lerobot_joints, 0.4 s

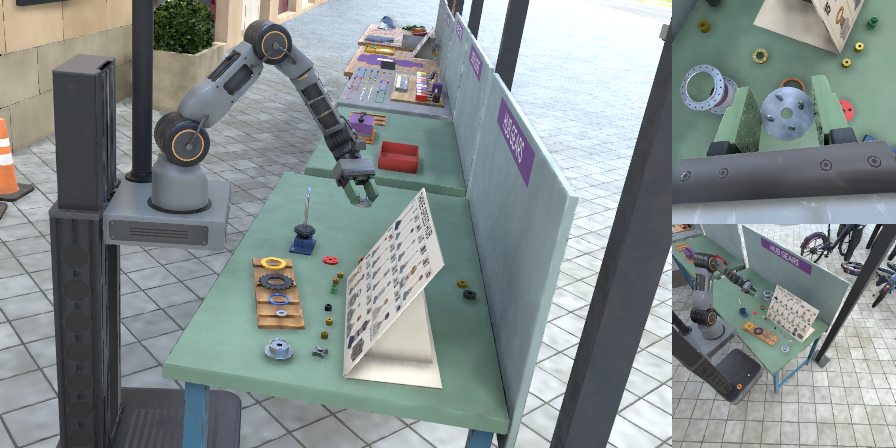R joints -21 34 109 -68 61 -44, 526 19 1024, 33 -74 -58, -91 -41 1, 47. Torso joints 578. Base. Camera 227 -1645 1617, 13 92 -37, 99 -9 11
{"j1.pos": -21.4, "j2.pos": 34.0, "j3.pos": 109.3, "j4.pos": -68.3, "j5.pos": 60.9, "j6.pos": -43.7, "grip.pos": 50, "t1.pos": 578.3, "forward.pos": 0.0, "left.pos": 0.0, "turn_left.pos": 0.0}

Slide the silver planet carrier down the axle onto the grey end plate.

{"j1.pos": -25.5, "j2.pos": 34.8, "j3.pos": 104.5, "j4.pos": -52.4, "j5.pos": 74.8, "j6.pos": -39.9, "grip.pos": 44, "t1.pos": 578.3, "forward.pos": 0.0, "left.pos": 0.0, "turn_left.pos": 0.0}
